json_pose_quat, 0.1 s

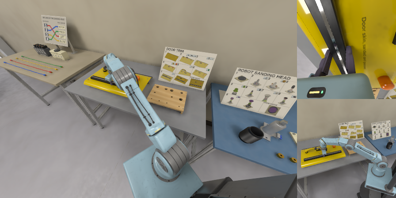R 764 52 71, 12 9 -99, 62 -79 0, 36. Head -30 47. Camera 9 145 595, 59 -34 -73, -50 -87 0
{"arm": {"position": [0.764, 0.052, 0.071], "rotation": [0.025, -0.942, -0.326, -0.070], "gripper": 0.036}, "head": [-0.523, 0.821]}

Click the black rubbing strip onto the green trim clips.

{"arm": {"position": [0.764, 0.052, 0.074], "rotation": [0.023, -0.943, -0.326, -0.067], "gripper": 0.046}}
